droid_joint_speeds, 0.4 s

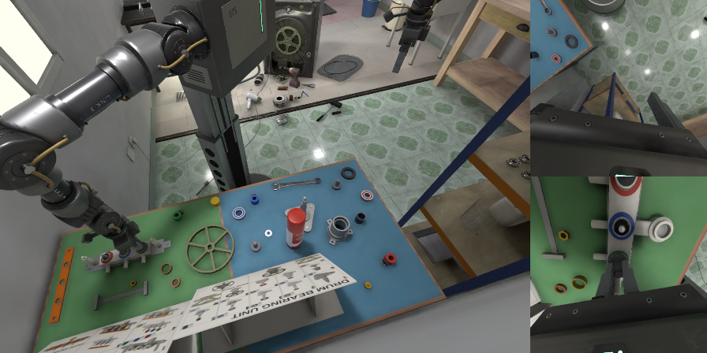R joints 2 95 -105 101 13 -6 24, 9 -636 63, 0 0 -100, -89 46 0, 14. L joints 117 31 -121 93 -72 22 149, 563 287 384, 0 0 -100, 0 100 0, 110. Torso joints 942. Base. Camera 589 -645 852, -34 48 -81, 86 50 -6

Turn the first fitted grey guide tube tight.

[0.02, 0.00, -0.02, 0.00, -0.01, 0.00, 2.02, 1.00, 0.00, 0.00, 0.00, 0.00, 0.00, 0.00, 0.00, 0.00, 0.000, 0.000, 0.000, 0.000]
